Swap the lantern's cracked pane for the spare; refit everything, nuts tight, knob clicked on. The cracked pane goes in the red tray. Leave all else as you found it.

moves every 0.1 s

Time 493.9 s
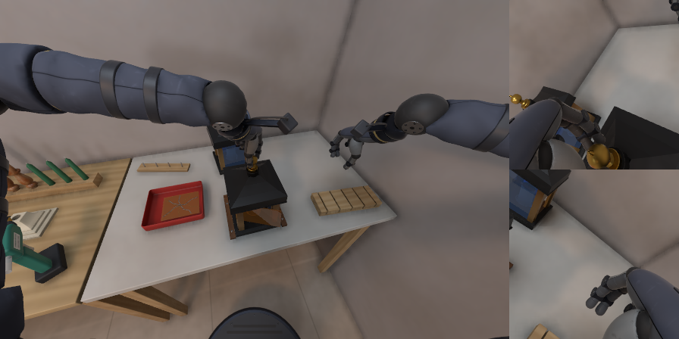C545 R562588349500600500474500597040t515519625i523574625m506574625r490540566l478539560e625533268 L495580340500600500474500403025t515474624i524434625m506434625r490460566l479461560e409517302 E500545

Lt503473491i498512496m499511495r500500497l500500497
Lt504468488i498516495m499515494l501500497
Lt504467486i498516495m499515494r500500497
Lt504467485i498517494r500500497l501499497
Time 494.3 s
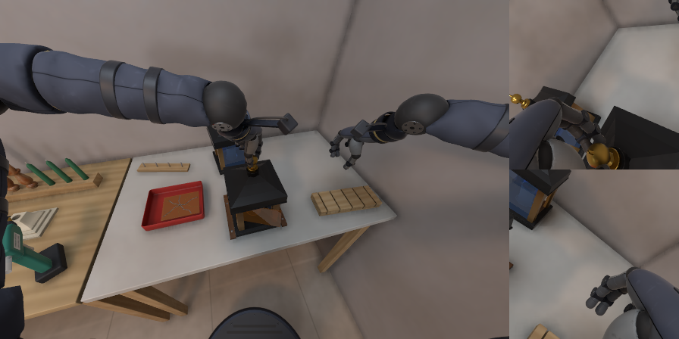C545 R563588349500600500474500597040t515519625i523574625m506574625r490540566l478539560e625533268 L495580340500600500474500403019t515470624i524436625m505437624r490460563l479461557e409517302 E500545

Lt503471488i498515495m500512495
Lt502478492i498511496m501509496r500500497l500500498
Lt501485495i498508498m501506498r500500497l500500498
Lt501491498i498504499m500502499l500500498
L500498500t500493499i499503500m500501500r500499497l500499498
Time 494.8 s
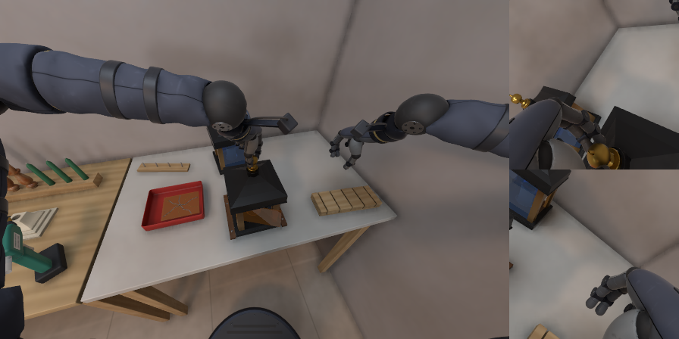C545 R563588349500600500474500597040t515519625i523574625m506574625r490540566l478539560e625533268 L495580340500600500474500403020t515471624i524436625m506437624r490460559l479460554e409517302 E500545

L500496500t500495499i499502499m501500500
L500496500t500496499r500498499l500499499
Lt500497499i500502499r499498501l500499501
Lt500495499m499501500r500499502l500500502
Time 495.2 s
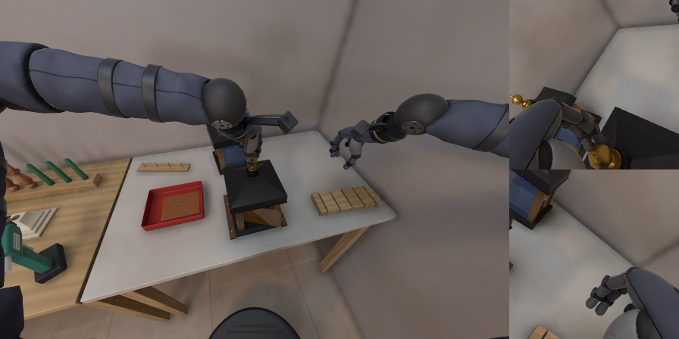C545 R562588349500600500474500597040t515519625i523574625m506574625r490540566l478539560e625533268 L495579340500600500474500403023t515473624i524435625m507435625r490458557l478459552e409517301 E500545

Lt501490498i499505499m499503499
Ll501500500
Lt500497499i500501499m501501499r500500499l500500499
Lt500502500i500499500m501499500
Lt500503500i500498500m501497500
Lt500504500i500496500m500496500
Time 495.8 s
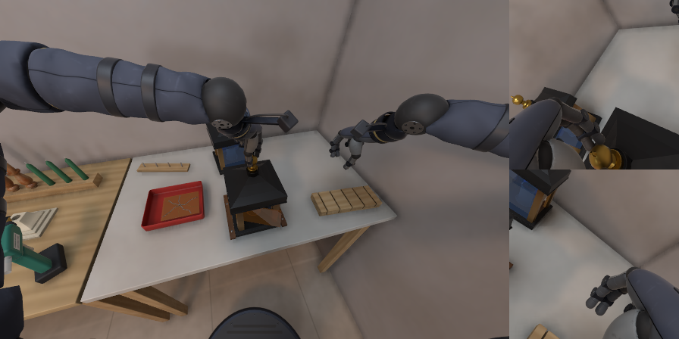C545 R562588349500600500474500597040t515519625i523574625m506574625r490540566l478539560e625533268 L495579340500600500474500403025t514474624i524434625m507434625r490458558l478459553e409517301 E500545

Lt500505500i500495500m500495500
Lt500506500i500493500m500493500r500501503l500500502
Lr500501504l500500503
Lt501502500m499497500l500501503
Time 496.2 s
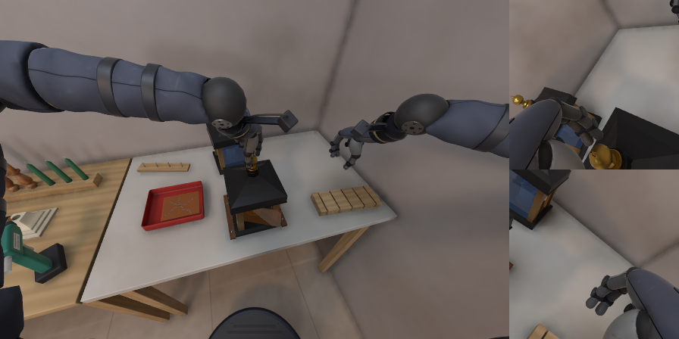C545 R562588349500600500474500597040t515519625i523574625m506574625r490540566l478539560e625533268 L495579340500600500474500403039t514480624i524426625m507426625r490459561l478459555e409516301 E500545

Ll500500503
L500498500r500500502
L500487500l501500502
L500475500r500500502
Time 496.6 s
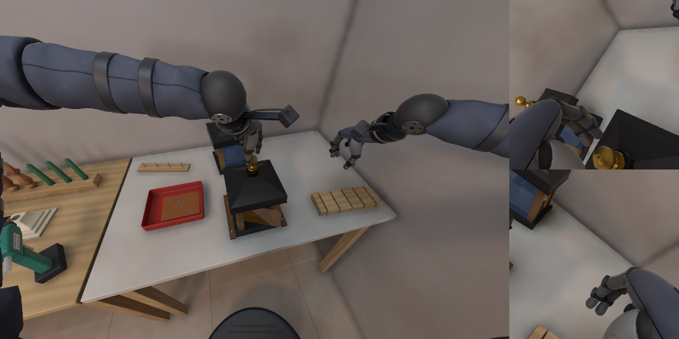C545 R562588349500600500474500597040t515519625i523574625m506574625r490540566l478539560e625533268 L495575340500600500474500403040t515481624i524426625m506426625r490459563l478460558e409516301 E500545

L500469499r500500502
L500470499l500501501
L500482500r500500502
hold
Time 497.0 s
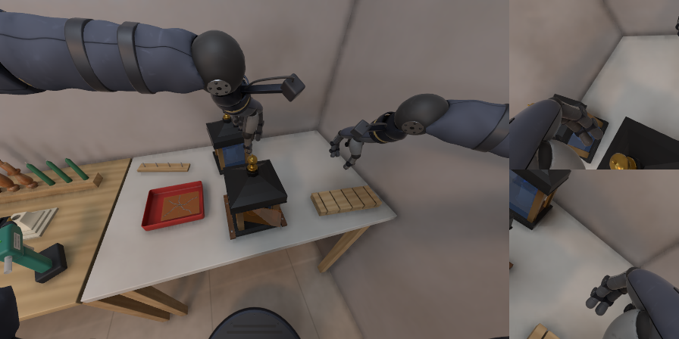C545 R562588349500600500474500597040t515519625i523574625m506574625r490540566l478539560e625533268 L495565340500600500474500403040t515481624i524426625m506426625r490459566l478461559e409512299 E500545

L500500500l500500501
hold
L500497500
L500485500e501492495
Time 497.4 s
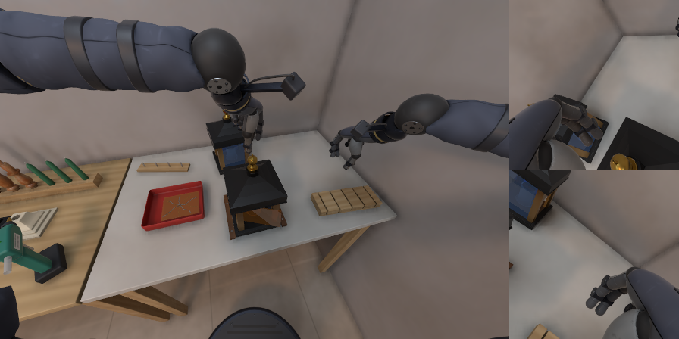C545 R562588349500600500474500597040t515519625i523574625m506574625r490540566l478539560e625533268 L495564340500600500474500403040t515481624i524426625m506426625r490459566l478461560e409512298 E500545

L498474500
L491477499
L481490499
L467505500
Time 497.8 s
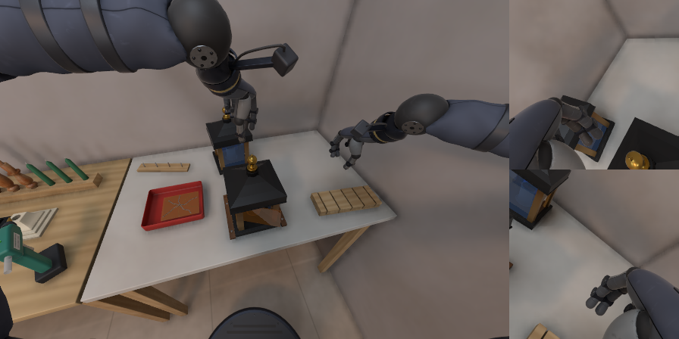C545 R562588349500600500474500597040t515519625i523574625m506574625r490540566l478539560e625533268 L489557340500600500474500403040t515481624i524426625m506426625r490459566l478461560e405510295 E500545

L457516501
L453522501e460518483
L454523500
L455522499
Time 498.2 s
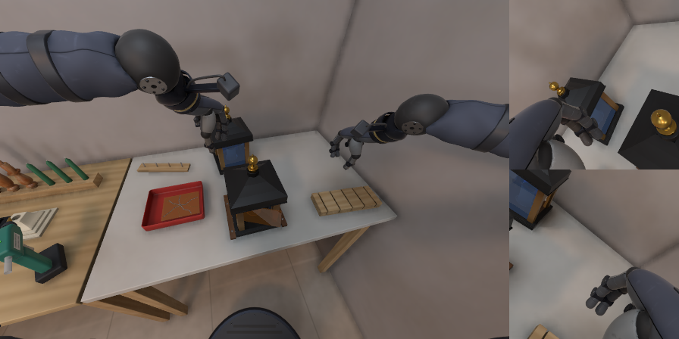C545 R563588349500600500474500597040t515519625i523574625m506574625r490540566l478539560e626533268 L470566340500600500474500403040t515481624i524426625m506426625r490459566l478461560e389518288 E500545

L455522499
L454522500
L453522501e469524472
L454522500e472523470
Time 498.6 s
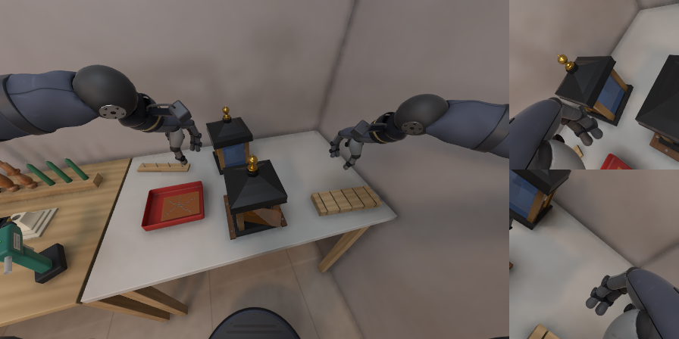C545 R563588349500600500474500597040t515519625i523574625m506574625r490540566l478539560e626533268 L450576340500600500474500403040t515481624i524426625m506426625r490459566l478461560e375529278 E500545

L454522499e475524469
L454522499
L455521500
L462519501
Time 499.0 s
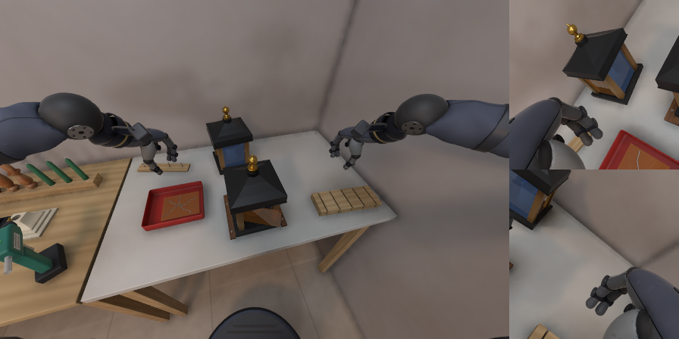C545 R563588349500600500474500597040t515519625i523574625m506574625r490540566l478539560e625533268 L431585340500600500474500403040t515481624i524426625m506426625r490459566l478461560e365540264 E500545

L471514501
L484508500
hold
hold
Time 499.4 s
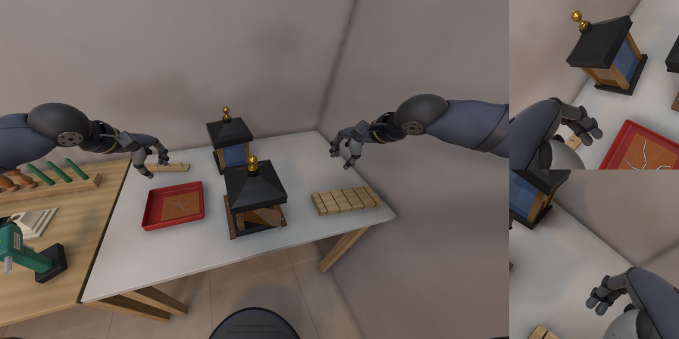C545 R563588349500600500474500597040t515519625i523574625m506574625r490540566l478539560e625533268 L425588340500600500474500403040t515481624i524426625m506426625r490459566l478461560e362544259 E500545

hold
R487500494504495501500t500506500i500497500m500496500 L509491500
R473500488509490503500t500513500i500489500m500488500 L519482500
R462501483513487505500t500513500i500489500 L530474499
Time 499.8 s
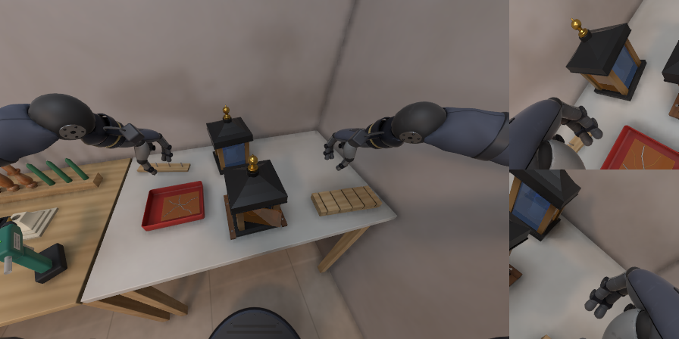C545 R555588346497600509466491593025t515527625i523568625m506567625r490540566l478539560e626534267 L431583340500600500474500403040t515481624i524426625m506426625r490459566l478461560e363542262 E500545

R455501480516484507500t500505500i500489500m500495500 L536470499e515473523
R451502478516482508500t500504500i500495500m500496500 L540471500e519471526
R450502478515482509500t500505498i500499499m500497499r500500499 L542474500e522473528
R450502479515482510500t502520493i499493497m499490496r500500497l501500498 L544479500e525475529
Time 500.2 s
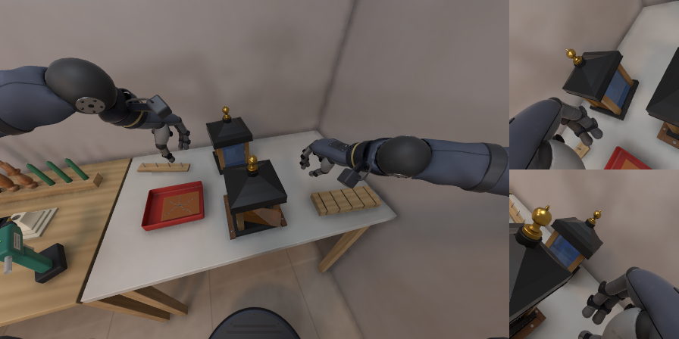C545 R533588338481594528446466577011t515535624i523561625m506561625r490540566l478539560e627538268 L448571340500600500474500403040t515481624i524426625m506426625r490459566l478461560e371531273 E500545

R450502479514482512500t500506498i500497499m500498499r500500499l501500499 L544483501e528475528
R453503480513482513500t501513495i499492498m500494497r500500498l500500498 L547487500e531477528
R457504483511484512500t502517491i498490496m500492496r500500497l500500497 L549490500e534478528
R468509491507490508500t499490503i501504502m500503502r500500502l500500501 L550492500e537479527
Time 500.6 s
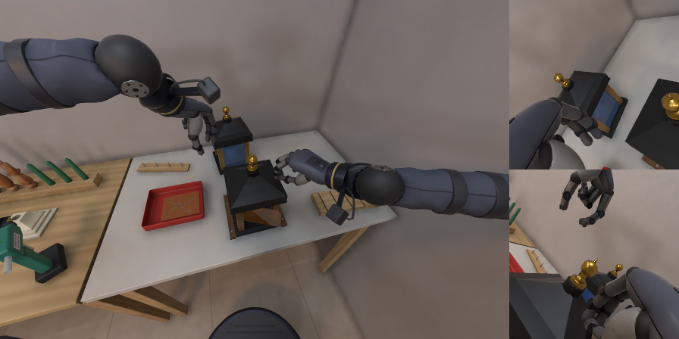C545 R513589330458583536437445555000t516548619i522555623m506554621r490540563l479539557e625548275 L468566340500600500474500403040t515481624i524426625m506426625r490459566l478461560e384520285 E500545

R481514500503495504500t499486505r500500502 L550493500e539481525
R491515503l500500502 L549493500e541483523
R497511502r500500501l500500501 L548492500e541485520
R500506500 L541492499e536488515
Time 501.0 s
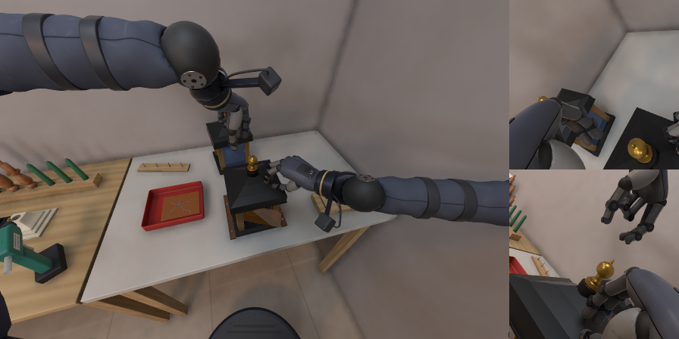C545 R509594331456582537437443552010t515535624i524560625m506560625r490540566l479539559e622555279 L489563340500600500474500403040t515481624i524426625m506426625r490459566l478461560e401513295 E500545

L531493499
R499502501 L516496500
Rt500495501 L505499501
hold
